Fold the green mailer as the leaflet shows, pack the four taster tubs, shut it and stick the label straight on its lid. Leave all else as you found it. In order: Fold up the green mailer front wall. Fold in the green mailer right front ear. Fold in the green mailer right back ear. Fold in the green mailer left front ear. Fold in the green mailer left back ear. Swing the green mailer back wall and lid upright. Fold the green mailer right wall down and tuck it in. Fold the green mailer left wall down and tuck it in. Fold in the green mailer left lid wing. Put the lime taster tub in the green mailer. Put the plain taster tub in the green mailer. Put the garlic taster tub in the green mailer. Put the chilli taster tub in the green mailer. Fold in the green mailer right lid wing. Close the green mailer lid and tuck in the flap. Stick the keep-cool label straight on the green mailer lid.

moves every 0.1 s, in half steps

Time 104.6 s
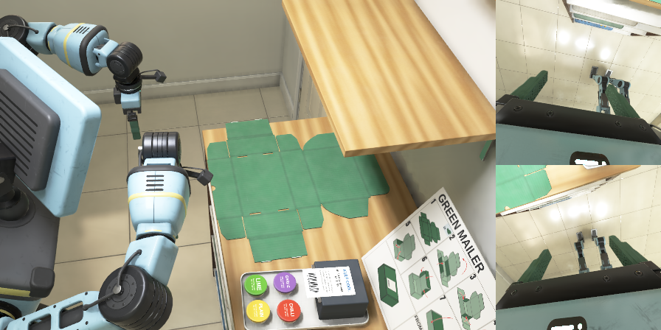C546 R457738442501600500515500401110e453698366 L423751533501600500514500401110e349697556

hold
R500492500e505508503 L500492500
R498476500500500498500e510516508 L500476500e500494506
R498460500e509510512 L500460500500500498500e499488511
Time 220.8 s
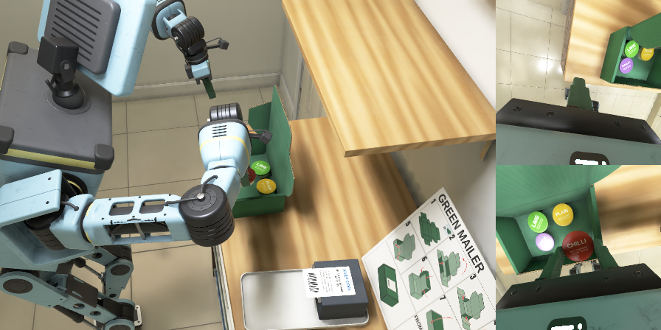C546 R498764497521598503518500402056e480705416 L474755568528595487513483402000e402701626

R498576544
R503582528
R504576517
R502562508500500500500
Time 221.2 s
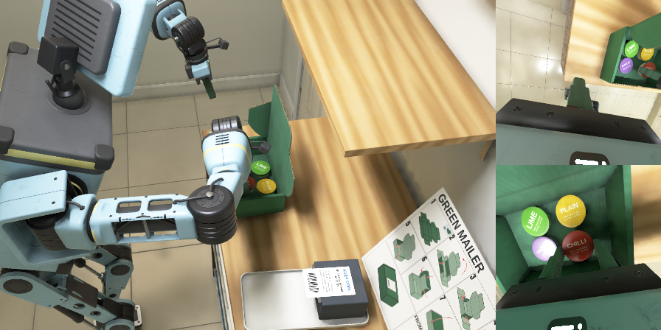C546 R499781503521598504518500402056e482714424 L474755568528595487513483402000e402702626

R500546502
R500524500
hold
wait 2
R500500500
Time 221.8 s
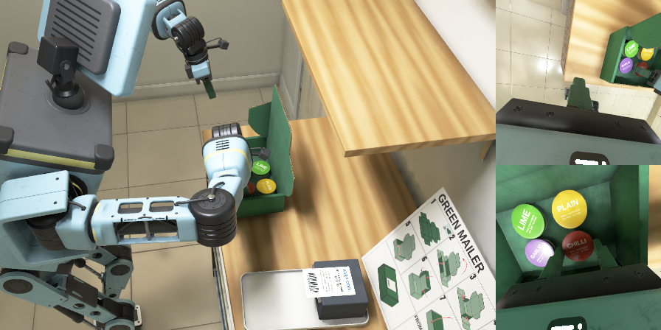C546 R499786503521598504518500402056e482717425 L474755568528595487513483402000e402701626

R500500500500500500512
hold
hold
hold
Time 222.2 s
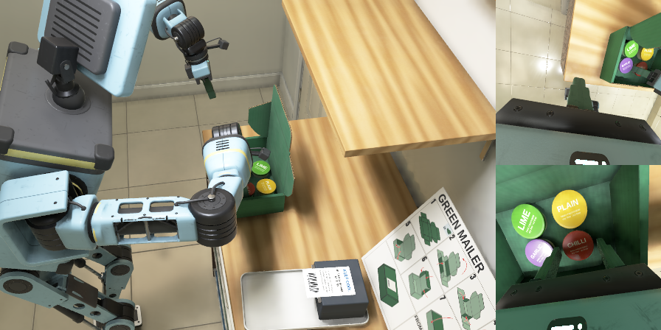C546 R499786503521598504518500402068e482718425 L474755568528595487513483402000e402702626

R498476499e499482496
R491432498e497456495
R488406493500500500497e494446483
R490406486502500501500e492448475
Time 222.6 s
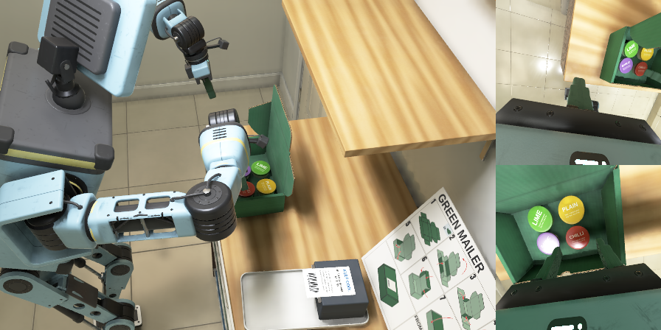C546 R498773502521598504518500402065e482710423 L474755568528595487513483402000e401702626

R499428463509498504487e492472442 L507506480504500501511
R512456433519496503500e487494396 L521514443509498504500
R523474412526494506487e478514369 L531516416512496507523
R528480404528494505500e467526366 L533518407512496507500
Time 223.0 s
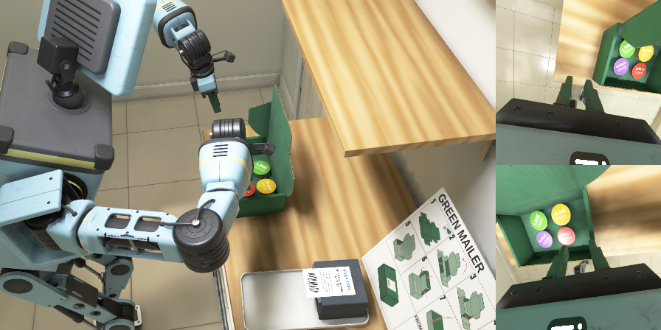C546 R500761486517596520521516404039e478707403 L479758555525597494516490402023e414696620

R531484410529496507486e457528377 L530522414514498507511
R540486422529496509500e456534398 L529526425514498505500
R553494433532500513486e459538419 L526538440508498508500
R568500442535504518500 L523554461503498514500
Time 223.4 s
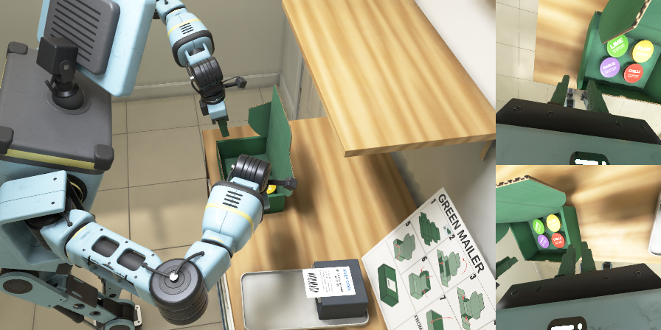C546 R510759470510590543520540411012e469715380 L484765540518598503518500402034e434693603

R582496457538508521488 L520558481499500515493
R588506472537510524500 L513570495498500515500
R588504499531510523500 L511568501497500511487
R583504527525508525500 L507566502497500511500e518534491
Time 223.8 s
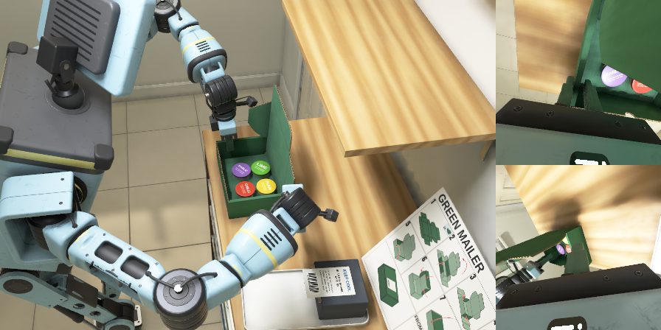C546 R529759466498577564505564423000e469723380 L487780539508600502518500402020e441701598

R559504555517506529500e546514587 L505550503498500509480
R527502582507504529500 L502522501
R504492575503502520500
R495506538500500510500
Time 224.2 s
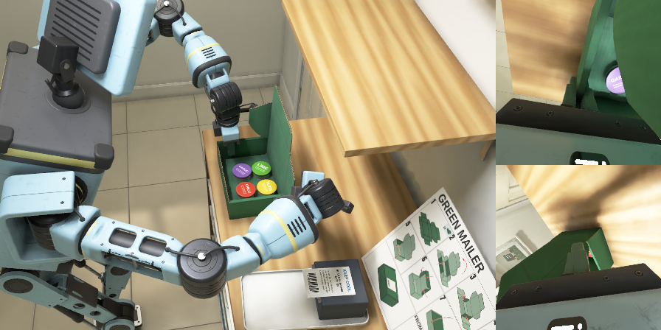C546 R535759480485571569491569428000e478725399 L488785539505600501518500402009e443703596

hold
R500500498500502500500
hold
hold
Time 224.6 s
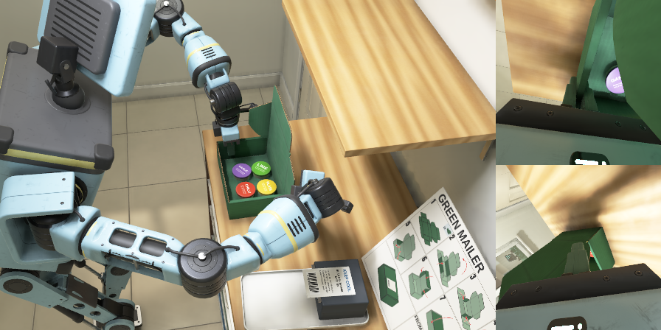C546 R535759480486571569490569428000e478726399 L488785539505600501518500402009e443703596

R478500493501498485500 L500506500
R455498486501496471500 L500510500
R447500486501494469500
R449502494497492472500
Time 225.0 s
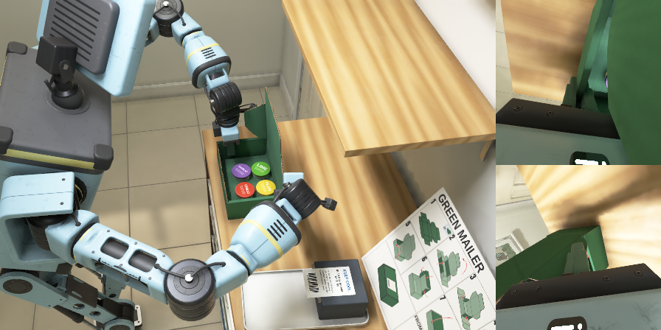C546 R526759478498572569506569428000e473726387 L488785539505600501517500401009e443703596

R450504506490490467500
R451504516483490463500
R454506530478492462500 L501510504500496500500
R461506541476494461500e507462513
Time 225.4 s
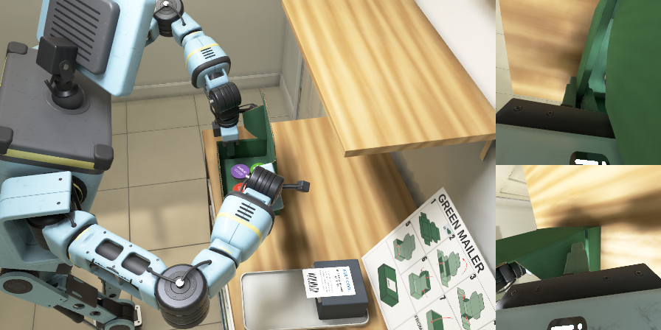C546 R516760482516579559528553420000e470721381 L488785538505600501516500401010e443703596

R471504548477498467500
R483502556479504474500
R497500563483506482500
R513498561486506487500
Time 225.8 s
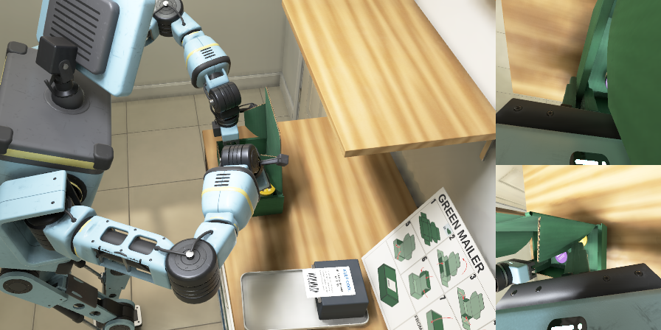C546 R513760491532582547534537413000e475715391 L488785539505600501518500402009e443703596

R530496552
R539496542
R542496529499500502500 L500510500
R537496518
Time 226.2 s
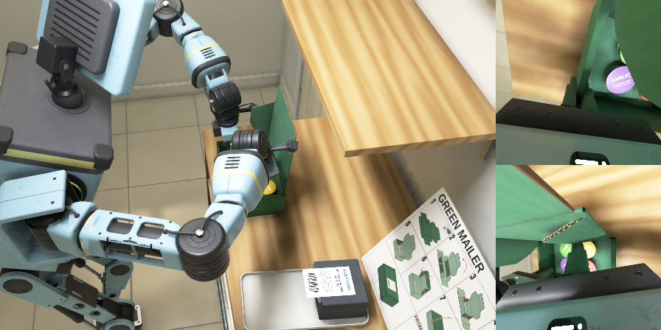C546 R521759501533583544533533412000e479714402 L488785539505600501518500402009e443703596

R525496508
hold
hold
hold
R460496487499500504500e492484477
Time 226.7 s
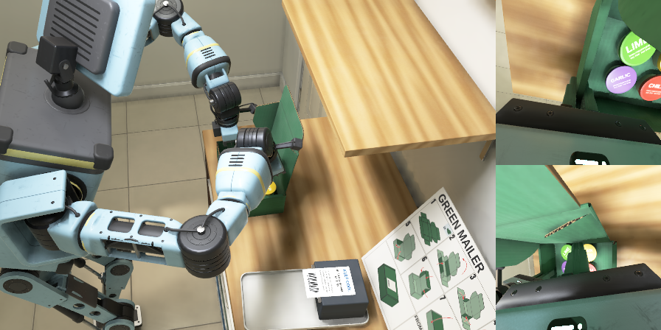C546 R523759501533583544533533412000e479714404 L488785539505600501518500402009e443703596

R418486475498502507500
R409468473492504502500
R420450479488506495500
R446428489485508489500
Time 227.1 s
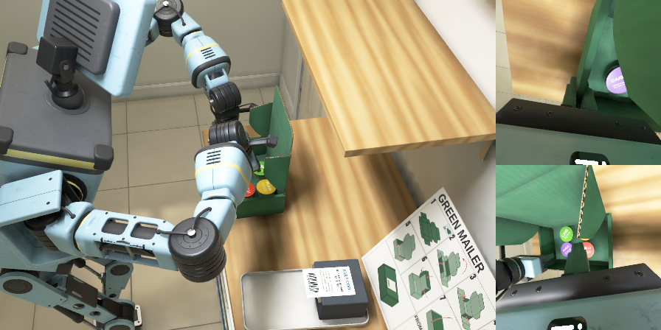C546 R505752496534585539530529409000e477706398 L488785539505600501518500402009e443703596

R472408503482510486500
R496390517481512482500
R517384527480514478500e484412570
R539394532483512480500e483424572
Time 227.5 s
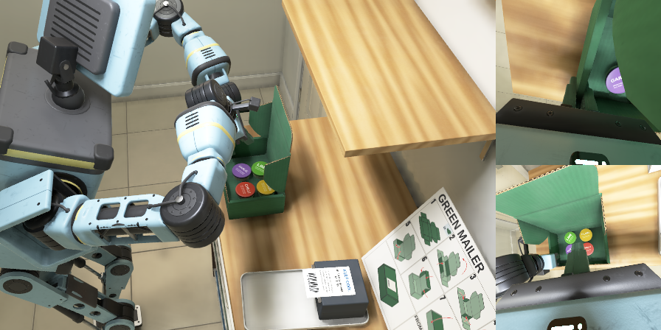C546 R503729499549584523525512404000e474689409 L488785539505600501518500402009e443703596

R555414530485510483500
R575436529488510484500
R582460525491508488500
R555480515496504491500
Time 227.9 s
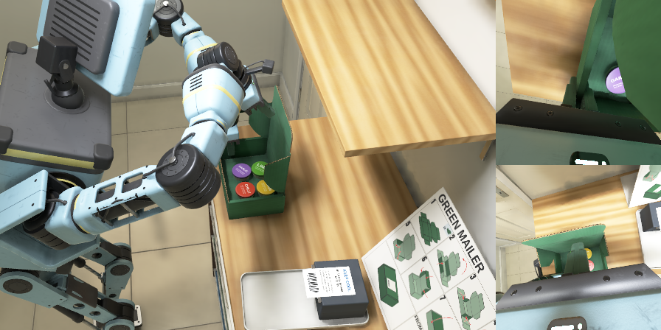C546 R517714505559580512518501402000e472682423 L488785539505600501518500402009e443703596

R520496505
hold
R502502500500500500500
hold
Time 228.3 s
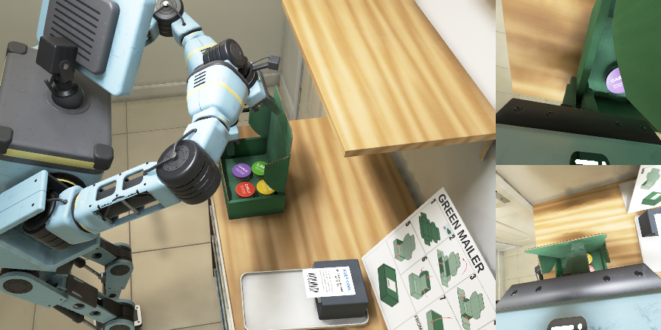C546 R520713506561579511518500402000e472682425 L488785539505600501518500402009e443703596

hold
hold
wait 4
R530504503
R555510507
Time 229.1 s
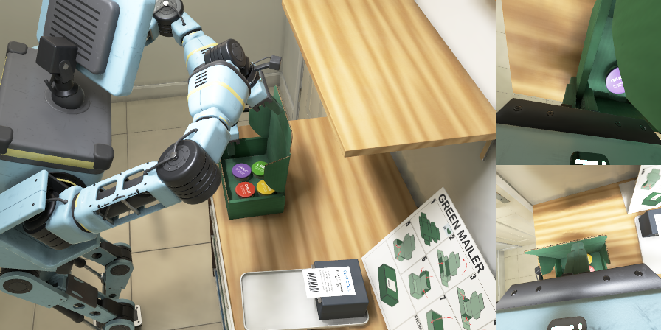C546 R522713506561579511518500402000e473682425 L488785539505600501518500402009e443703596

R557526506500502500500
R540534504
R513536501
R485534498
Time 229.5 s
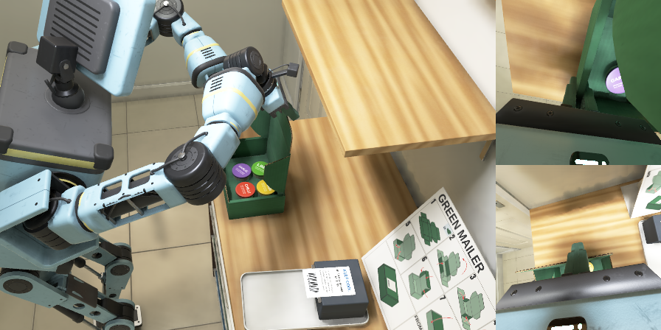C546 R530720507561579510517500401000e475687428 L488785539505600501518500402009e443703596

R459524492
R444518489
R442518490499500502500
R444516491499500504500
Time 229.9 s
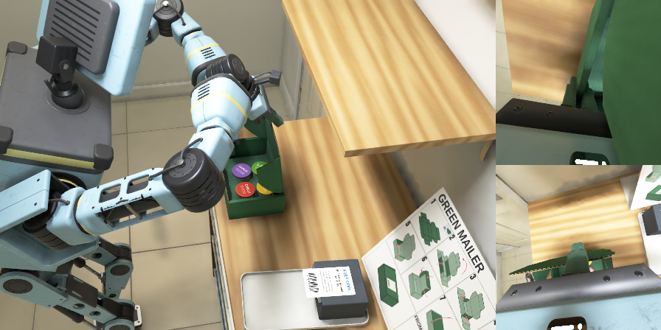C546 R520723505561579510517500401000e475686423 L488785539505600501518500402009e443703596

R455526493498500509500e497496488
R466534496499500511500
R479542497499500511500
R487550499499498511500
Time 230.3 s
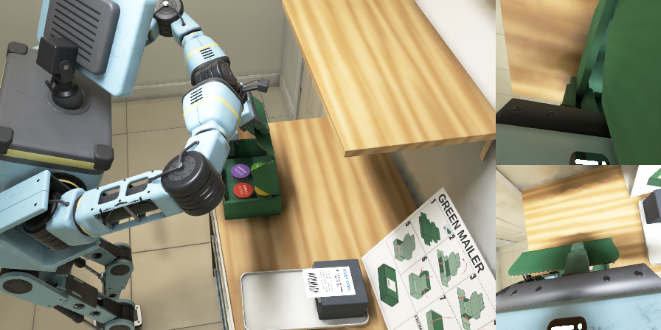C546 R512728504557581510517500401000e475687421 L488785539506600501517500401010e443703597

R494546500499498504500
R496542501499500496500
R500546502500500490500
R503548503501498487500
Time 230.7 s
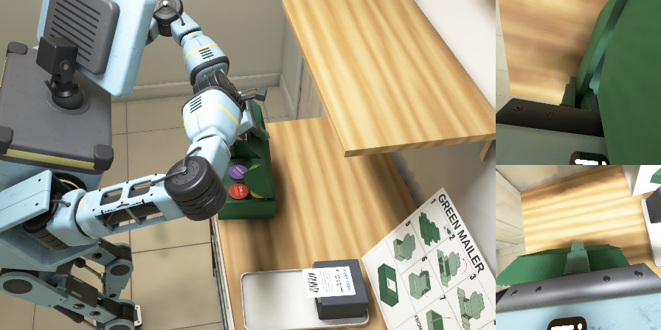C546 R513735503561578511516500401000e476689421 L488785538508600500516498401011e443703597

R500542502
R499536502
hold
hold
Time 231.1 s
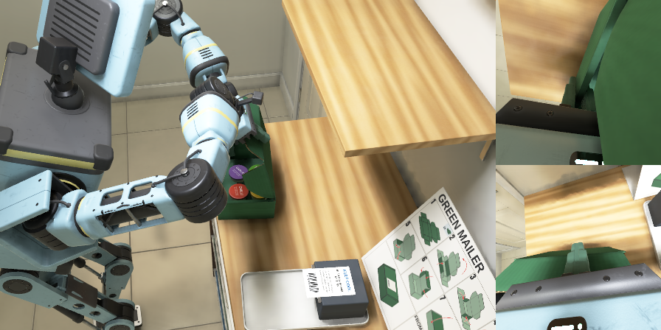C546 R513736504565575512517501401000e476690420 L488785538508600500517498401011e443703597

hold
R494510500495500514500
R492488500493500522500
R496464501495498520500
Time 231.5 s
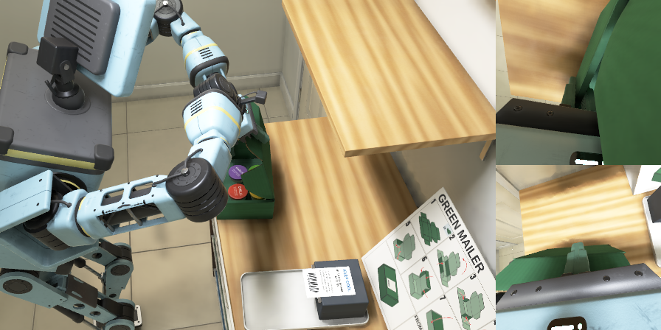C546 R513736503558581510516500401000e476690421 L488785538508600500516498401011e443703597

R503446503496498516500
R516446504497500513500
R526454506500504510510 L499508504501496506515
R518472506511524510508 L500504502500498502500
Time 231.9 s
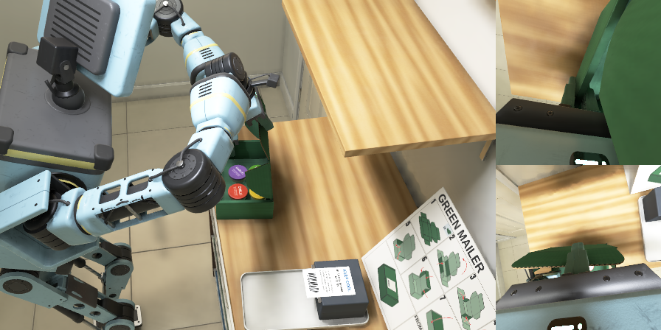C546 R515724504550586509516501401003e475686424 L488785538507600500517499401019e443704597

R503486503523544509507 L500492498500500498500
R497492503527554510500 L493456498
R494494501529558509505e496490507 L487418499498498499495
R492494502529556509500 L488418511491500498500
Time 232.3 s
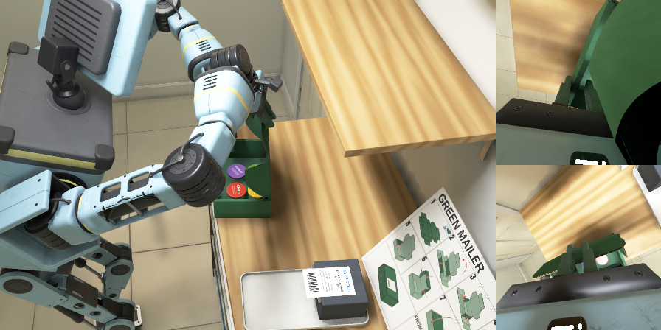C546 R515722505546588507478520405015e474685426 L487776538508600499517498401022e440699599

R494494501527556510505 L495440530481500499488
R499498504527556510500 L505474554467502498500
R504500509527556510508 L516498572456504497491
R511504512527556510500 L530512571452502498500
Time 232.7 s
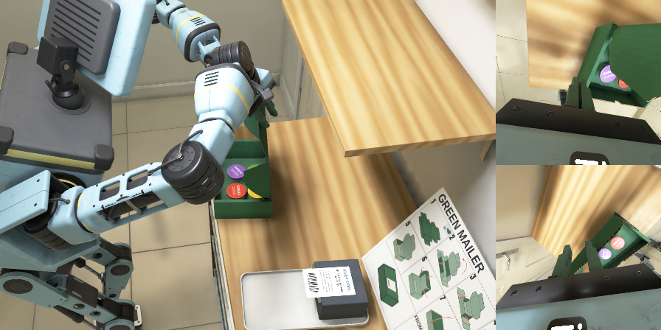C546 R515721505543590507439535429028e474685427 L488768549510597476515475404000e427704614

R518508514525558510508 L545514555454502499500
R525510517523558511500 L564520532461500499500
R528510520521556511504 L580524513467500502500
R521510528518544508500 L591528502470500505500e560544458
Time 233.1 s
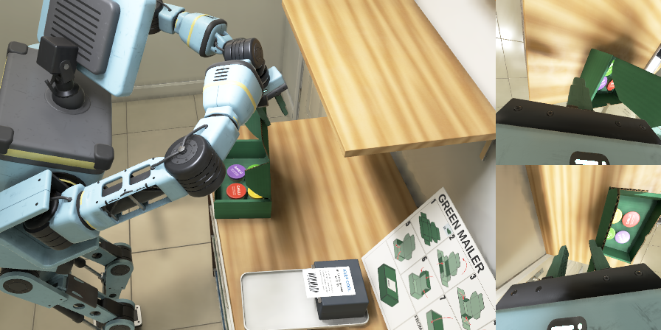C546 R520722509538592506413538468040e474687434 L501771557510585448514447417000e426716616

R513508534514532505500 L593528493470500505500e568544444
R502508543507516502500 L586524481472500503500
R496508550 L574520467476498504500
R491506556 L550514442486498501500
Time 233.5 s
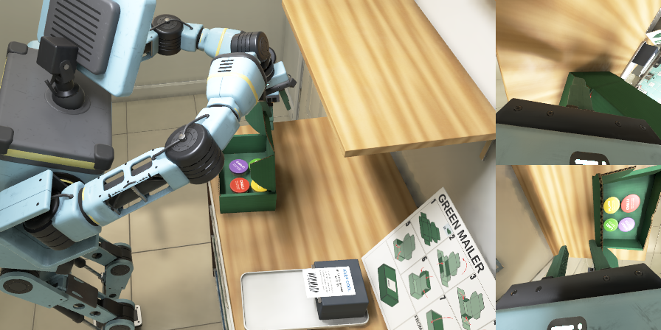C546 R521723516536593506408537484040e473688444 L518775554507573432516432429000e441726602

R490506552 L526506421
R494504532 L503502423
R499504511 L489500441
L490500467
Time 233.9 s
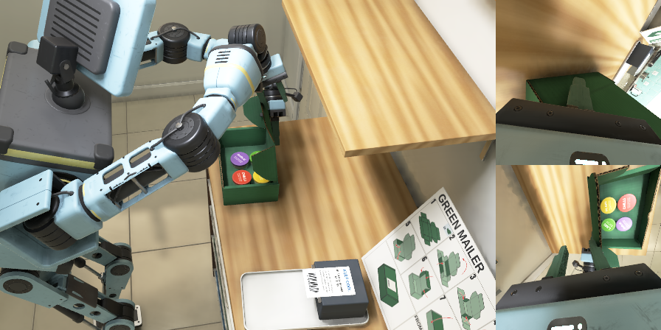C546 R519723525537593506408537484040e471689451 L522777538508570429517429431000e445728597

hold
hold
hold
R506498515500502494488 L501502529500502500500
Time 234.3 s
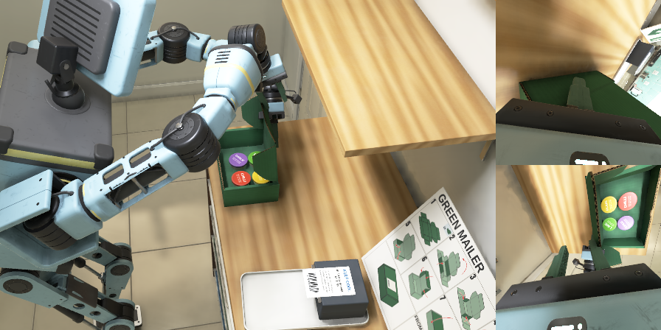C546 R519723525537593506409537484040e471689451 L521777537507570429516429431000e445728597

R511492526503504487477 L502502559500504500500
R511490518502504485500 L501502580500504500500e494498510
R510492500501504487490 L498498585500504500500
R508498473502502491500 L493496586
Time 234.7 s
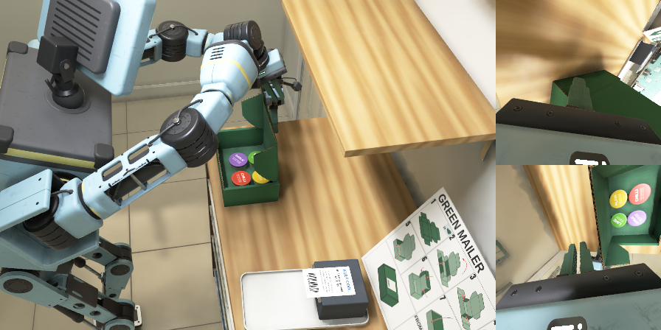C546 R521722527546589506412546488008e470688454 L521776554505570429514429431000e443728599

R508502457500500494492 L480496583502500501510
R510504450501500496500 L460488562512500497508
R507504453501500496500 L439480538521500495512
R502502467 L423478521525500494500
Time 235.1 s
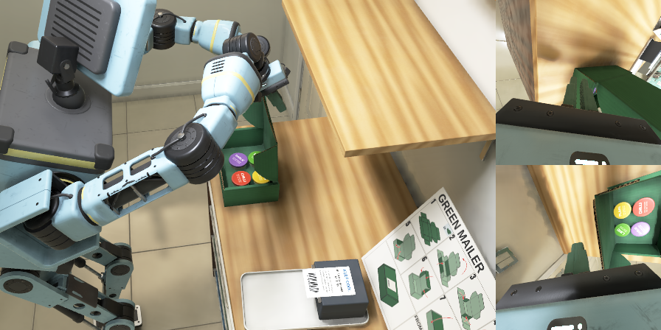C546 R523722517549587507414550488000e473687442 L511774566507577437513437424012e434724610

R501502485 L415474513525500492500
R500502498500500500500 L411472506527500491506
L409470500527502493500
L418470485532500494507e447456526
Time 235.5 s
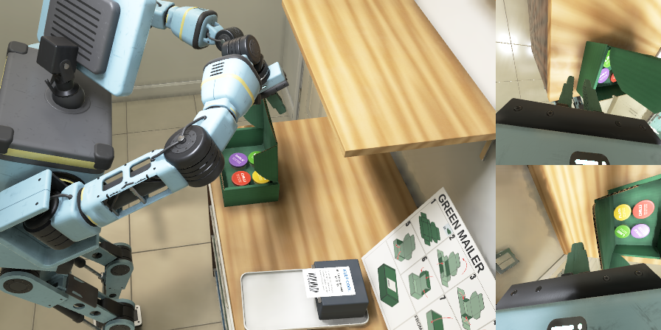C546 R523723516550587507414550488000e474687439 L491768567513588455509453412024e416716623

R502500500 L432472465540498494500
L447476445548496494507
L462480429552494493500
L477494432545494497500
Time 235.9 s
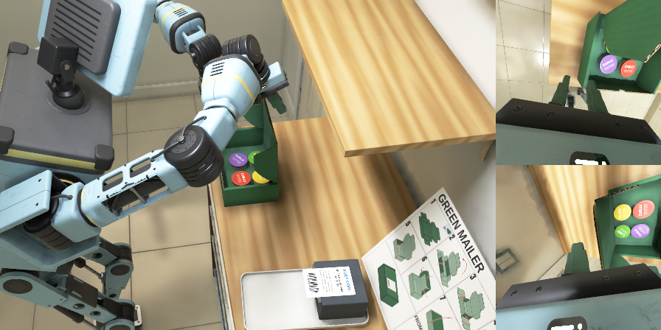C546 R523723516549587507414550488000e474687440 L481763557519597485511483402032e418704620

L487518448533494502500
L499544469519496510500
L510564489506500515500
L516568500499500515493e531528482
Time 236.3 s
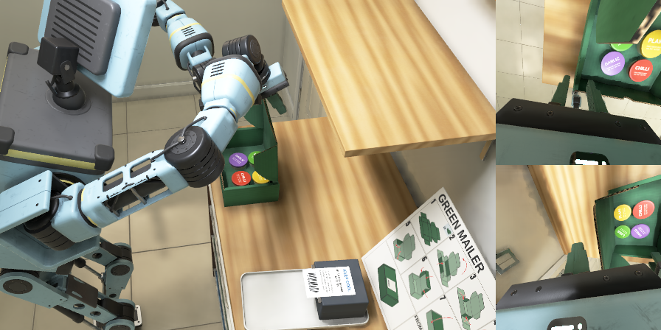C546 R523723516549587507414550488000e474687440 L481772549513599502514500401032e431703610

L517560504499500511500e523526486
Re498492500 L519548503498500507488e520522491
L519542503498500507500
L515530502499502504480
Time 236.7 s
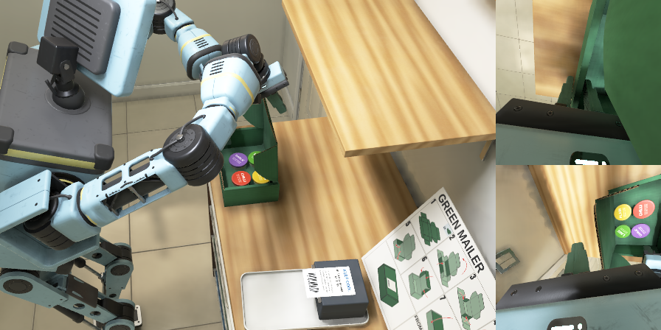C546 R523722516549587507414550488000e473686440 L485784550505600501514500401014e436708607

L506516500
hold
hold
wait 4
R476504496498500509500 L502506500
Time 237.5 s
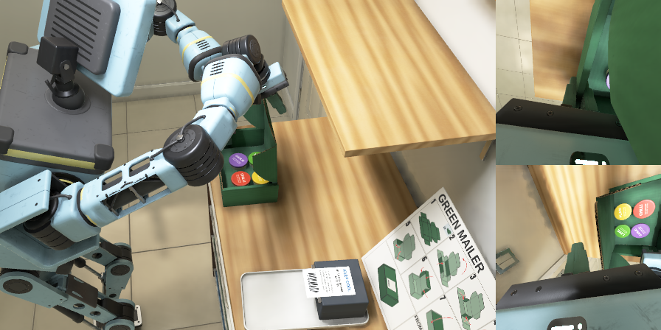C546 R523723516549587507414550488000e473686440 L486784550505600501513500401009e436709606

R452508491498500515500 L502510500
R444510489498500515500
R446516491499502511500
R453520493500502502500
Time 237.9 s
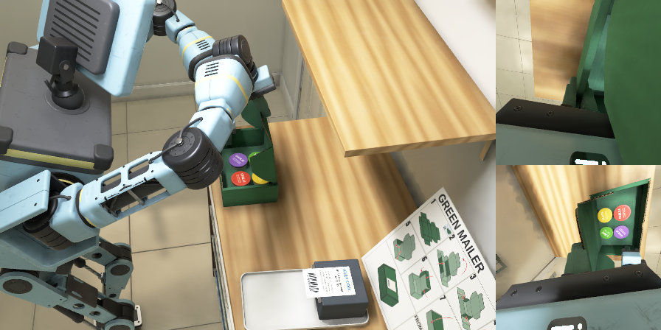C546 R512725514541591505410542488000e473685437 L486784550505600501513500401009e436709606

R459522494501500496500
R467522498500498492500
R473524500500498492500
R480524503502498493500
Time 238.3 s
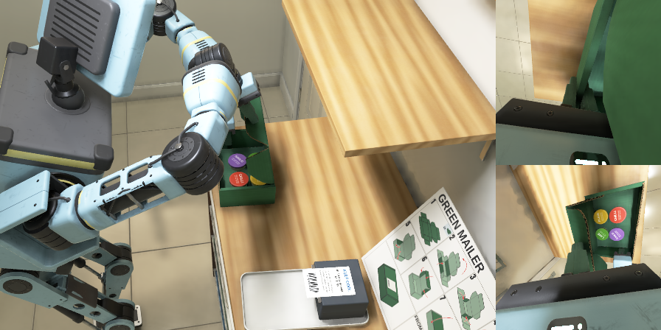C546 R506728513546588506412547489000e474685433 L486784550506600501512500401009e436709606

R484522504503500495500
R491516504501500498500
hold
hold
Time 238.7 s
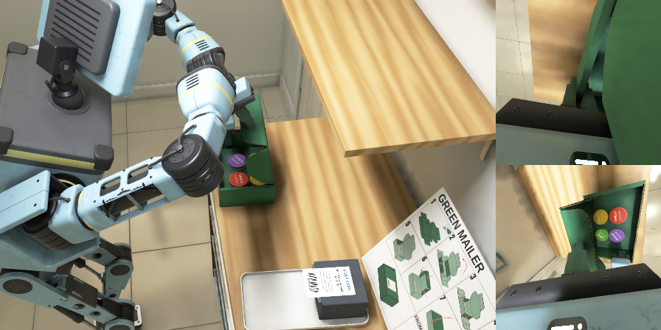C546 R503731512550586506415551489000e474685432 L486784550506600501511500401009e436709606

hold
R497514505500502500500
R495522505500506500500
R499526504500506498500
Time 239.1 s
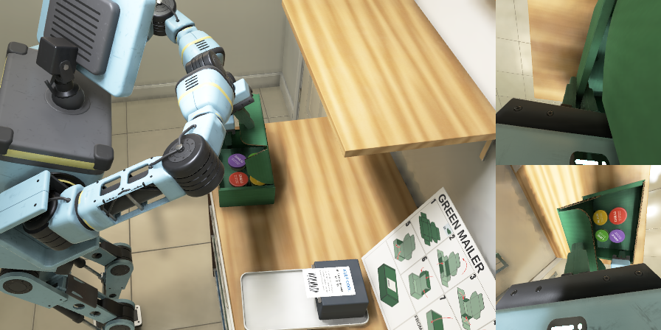C546 R503733512551586505415552492000e474685433 L486784550506600501511500401009e436709606

R503528505501504496500
R510528506500502494500
R514526507502500491500
R518524506501498489500
